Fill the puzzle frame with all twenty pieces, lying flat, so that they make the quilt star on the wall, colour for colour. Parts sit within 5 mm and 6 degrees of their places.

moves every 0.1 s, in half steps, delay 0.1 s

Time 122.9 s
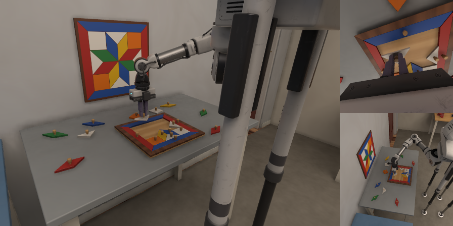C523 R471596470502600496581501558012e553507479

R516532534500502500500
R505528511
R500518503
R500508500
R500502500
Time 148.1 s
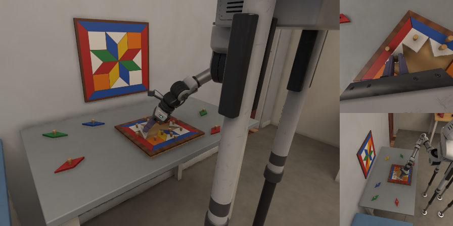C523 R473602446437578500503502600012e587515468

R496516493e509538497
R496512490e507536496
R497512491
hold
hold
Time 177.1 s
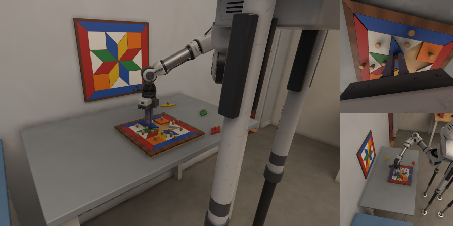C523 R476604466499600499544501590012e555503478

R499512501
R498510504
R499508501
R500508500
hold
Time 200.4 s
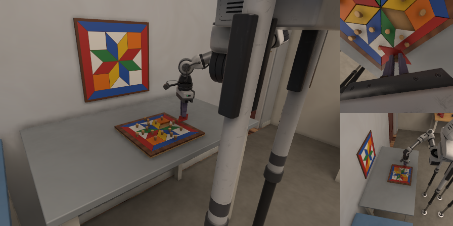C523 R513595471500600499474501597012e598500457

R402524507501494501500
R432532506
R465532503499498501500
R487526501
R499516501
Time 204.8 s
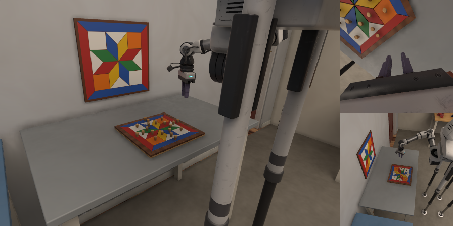C523 R520579499499600500470500595026e597498457

R507500507
hold
hold
hold
hold
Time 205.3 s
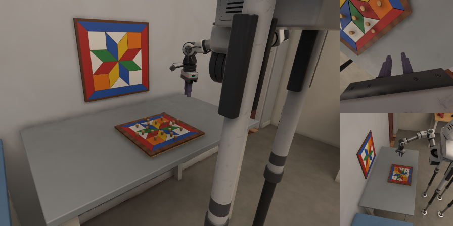C523 R523579501500600500470500595026e598498457

hold
hold
hold
hold
hold
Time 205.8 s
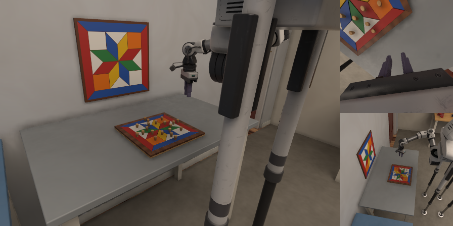C523 R523579501500600500470500595026e598498457

done
